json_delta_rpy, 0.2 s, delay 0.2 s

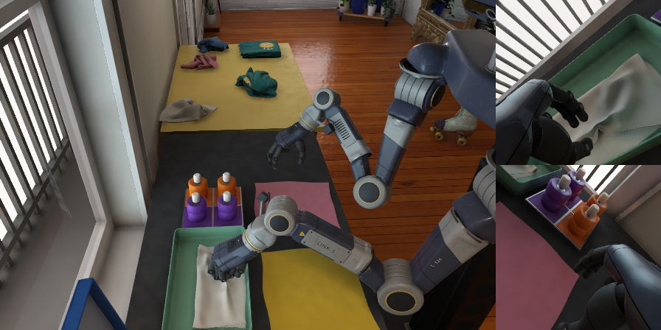R 404 -290 103, 0 0 -100, 99 16 0, 70, tips 15 4 124, 24 90 126, 6 89 125, -10 40 66, -22 39 59. L 594 102 61, 0 0 -100, -100 -1 0, 21, tips 15 -29 124, 24 -65 125, 6 -65 125, -10 -41 66, -22 -39 60. Base. Camera 579 713 848, -4 -80 -60, -100 5 0

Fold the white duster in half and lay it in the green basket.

{"left": {"position": {"x": 1.1, "y": 11.2, "z": 8.1}}}
